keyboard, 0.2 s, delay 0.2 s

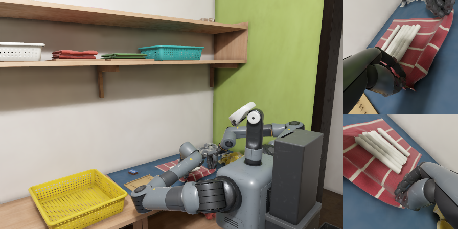R 242 621 1412, 0 100 0, -63 0 77, 0, tips 17 48 122, 25 58 124, 6 48 124, -13 47 121. L 74 621 1286, -1 100 0, 15 0 -99, 0, tips 20 -52 120, 25 -66 124, 6 -46 124, -13 -53 121. Base. Camera 663, 0 20 98, 100 2 0

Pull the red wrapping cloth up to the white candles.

R> f2 L> f3 thumb 0 1 1
